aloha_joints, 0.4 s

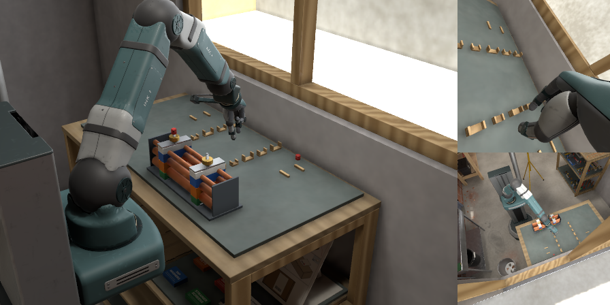R joints -29 37 98 6 -5, 608 317 136, 6 -3 -100, 84 55 4, 14, tips 15 26 124, 15 67 126, 6 44 74. Torso joints 611. Base. Camera -257 -861 853, 51 72 -47, 81 -58 -1
[-0.505, 0.645, 1.705, 0.108, -0.091, 0.15, 0.015, 0.026, 0.124, 0.015, 0.067, 0.126, 0.006, 0.044, 0.074, 0.611, 0.000, 0.000, 0.000]

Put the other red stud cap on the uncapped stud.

[-0.415, 0.861, 1.420, 0.158, -0.305, 0.15, 0.015, 0.027, 0.125, 0.015, 0.068, 0.126, 0.006, 0.044, 0.074, 0.611, 0.000, 0.000, 0.000]
